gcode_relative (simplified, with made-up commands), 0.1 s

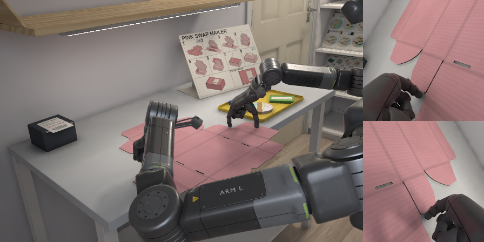R 605 -230 17, -1 -16 -99, 90 42 -7, 55, tips 15 -1 124, 15 95 125, 6 44 74, -10 40 67, -22 39 60. L 603 198 17, -1 16 -99, -90 42 8, 56, tips 15 1 125, 14 -96 125, 6 -44 74, -9 -40 66, -21 -39 60. Base. Camera -94 749 549, 66 -64 -39, -71 -71 -5

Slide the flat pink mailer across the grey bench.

T1 G91 G1 X1.1 Y0.3 Z4.5 A0.1 B-0.2 C0.0 S55.4
T1 M100 (thumb) 0.5 2.6 -0.6
T1 M100 (index) -0.5 -4.1 -0.9
T2 G91 G1 X0.5 Y-0.5 Z4.1 A-0.2 B-0.1 C0.0 S56.2
T2 M100 (thumb) 0.0 -2.1 0.0
T2 M100 (index) 0.5 4.3 -0.8
